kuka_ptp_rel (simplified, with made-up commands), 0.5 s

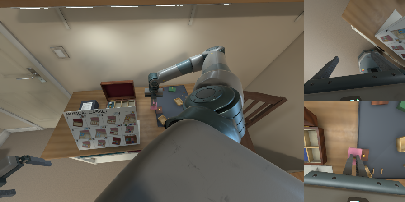R joints 52 77 -84 119 -114 68 -82, 409 -448 90, -1 0 -100, -78 -63 1, 13. L joints 114 -23 147 115 85 40 103, 529 288 190, 0 0 -100, 0 -100 0, 128. Torso joints 851. Base. Head -50 52. Camera 103 -61 769, 39 -47 -79, -77 -64 0

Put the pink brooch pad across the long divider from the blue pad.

R: PTP_REL {A1 6.23, A2 -17.58, A3 2.06, A4 -15.43, A5 3.30, A6 7.57, A7 -3.82}
R: GRIP(0.0)
L: PTP_REL {A1 0.10, A2 -0.05, A3 0.05, A4 0.18, A5 0.14, A6 -0.04, A7 -0.15}
